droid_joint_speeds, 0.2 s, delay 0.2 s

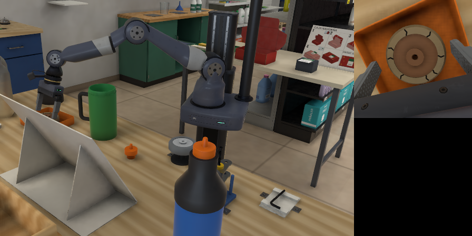R joints 62 70 34 13 62 -43, 430 -602 858, 29 -12 -95, -40 -92 0, 110. Torso joints 478. Base. Camera 1564 264 1438, -88 -24 -40, -28 96 5

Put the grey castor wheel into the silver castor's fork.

[-0.20, -0.54, 0.45, -0.06, 0.05, 0.23, 0.00, 0.000, 0.000, 0.000, 0.00]
